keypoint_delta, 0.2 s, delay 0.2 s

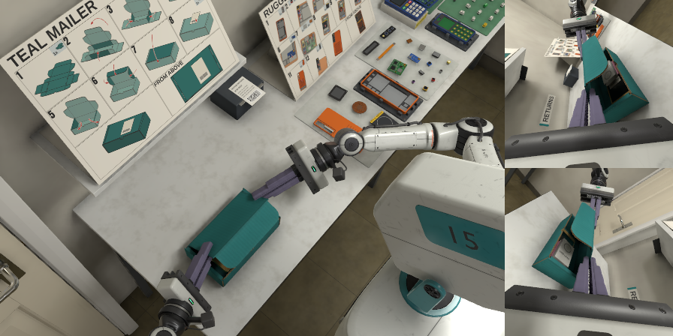R 15 1169 551, -85 32 -42, -49 -76 42, 3. L -105 1170 414, 30 32 90, 48 76 -44, 5. Base. Camera 2100, 0 88 48, 100 0 0

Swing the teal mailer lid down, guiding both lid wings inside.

R501506491494492503499498499 L506506499505505498493480509 B500500500
